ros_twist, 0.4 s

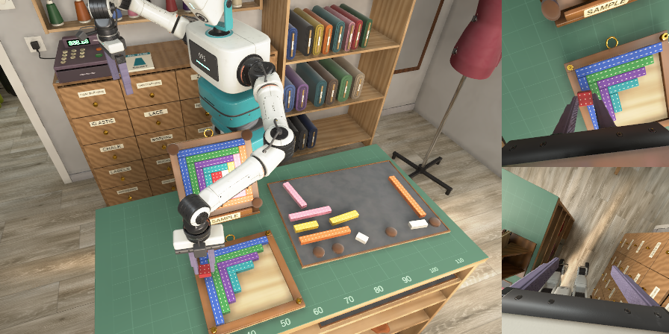R 424 -117 344, 0 0 -100, 0 -100 0, 128. L 498 553 66, 0 0 -100, -90 44 0, 34. Base. Camera 691 1054 939, -43 -60 -68, -81 59 0

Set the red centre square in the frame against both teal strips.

right_twist: {linear: {x: 0.000, y: 0.000, z: 0.000}, angular: {x: 0.00, y: 0.00, z: 0.00}}
right_gripper: {position: 0.128}
left_twist: {linear: {x: 0.000, y: 0.000, z: 0.000}, angular: {x: 0.00, y: 0.00, z: 0.00}}
left_gripper: {position: 0.000}
cmd_vel: {linear: {x: 0.000, y: 0.000}, angular: {z: 0.046}}
